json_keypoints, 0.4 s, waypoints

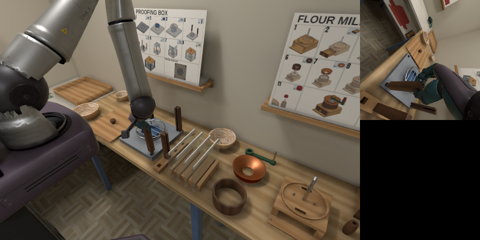R 403 42 195, 46 0 -89, 1 100 0, 18, tips 15 31 124, 24 64 125, 6 64 125, -10 42 56, -22 42 51. Base. Camera -16 -493 702, 63 51 -59, 59 -80 -6
{"arm": {"points": [347.9, 41.8, 301.6, 403.1, 22.6, 195.1, 403.3, 60.6, 195.2], "thumb": [15.3, 30.9, 124.1], "index": [23.9, 64.0, 125.4], "middle": [5.9, 63.8, 125.2], "ring": [-10.4, 42.1, 56.2], "little": [-22.1, 41.9, 51.1]}, "base": [0.0, 0.0, 0.000]}

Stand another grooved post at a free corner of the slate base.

{"arm": {"points": [347.9, 41.7, 299.7, 403.1, 30.0, 193.1, 403.3, 53.1, 193.2], "thumb": [18.2, 59.2, 112.3], "index": [20.9, 47.0, 119.4], "middle": [5.3, 49.1, 118.9], "ring": [-10.4, 43.1, 55.2], "little": [-21.4, 41.1, 50.8]}, "base": [0.0, -0.5, 0.000]}
